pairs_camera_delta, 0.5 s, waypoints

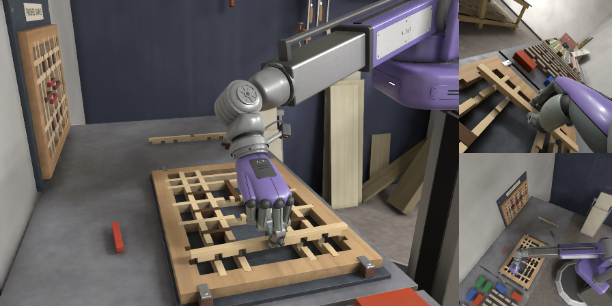R 71 137 648, 1 95 31, 37 29 -88, 7, tips 15 36 122, 24 58 122, 6 57 123, -8 29 64, -17 31 57. Base. Camera 1202, 0 -94 -34

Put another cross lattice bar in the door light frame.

position x=+0 y=+4 z=+2 rotation rx=-0.3 ry=+2.2 rz=+1.1 grip=-7 thumb thumb_x=+1 thumb_y=+19 thumb_z=-8 index index_x=-1 index_y=-7 index_z=-2 middle middle_x=-1 middle_y=-11 middle_z=-5 ring ring_x=-1 ring_y=+0 ring_z=-1 little little_x=+1 little_y=+0 little_z=+1 | base forward=+0 left=+0 turn_left=+0.0
